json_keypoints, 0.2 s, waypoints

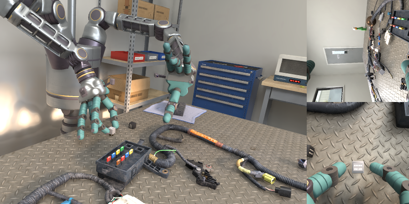R 644 -331 43, 57 7 -82, 21 -98 6, 54, tips 0 -43 231, 37 163 208, 0 40 235, -37 163 207. L 909 -301 266, 26 -96 -10, -3 10 -99, 202, tips 0 119 232, 37 -164 207, 0 -117 235, -37 -164 206. Camera 1323 -1115 475, -49 83 -28, 84 53 11
{"right": {"points": [575.1, -339.4, 141.3, 635.9, -294.7, 40.8, 651.6, -367.3, 45.6], "thumb": [0.0, -42.5, 231.5], "index": [36.8, 162.6, 207.9], "middle": [0.0, 40.2, 234.6], "ring": [-36.8, 163.0, 207.2]}, "left": {"points": [878.5, -185.9, 278.5, 906.1, -290.6, 156.2, 912.9, -311.8, 376.8], "thumb": [0.0, 119.3, 231.9], "index": [36.8, -163.9, 206.7], "middle": [0.0, -116.7, 234.9], "ring": [-36.8, -164.4, 206.1]}}

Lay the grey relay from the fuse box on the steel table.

{"right": {"points": [560.6, -341.1, 197.7, 621.2, -296.0, 97.1, 637.2, -369.4, 102.0], "thumb": [0.0, -43.2, 231.4], "index": [36.9, 163.4, 207.1], "middle": [0.0, 40.8, 234.4], "ring": [-36.9, 164.4, 206.6]}, "left": {"points": [879.5, -184.7, 277.7, 906.6, -289.7, 155.5, 913.2, -310.7, 376.0], "thumb": [0.0, 119.1, 232.4], "index": [36.9, -163.3, 206.8], "middle": [0.0, -116.8, 234.8], "ring": [-36.9, -164.4, 206.1]}}
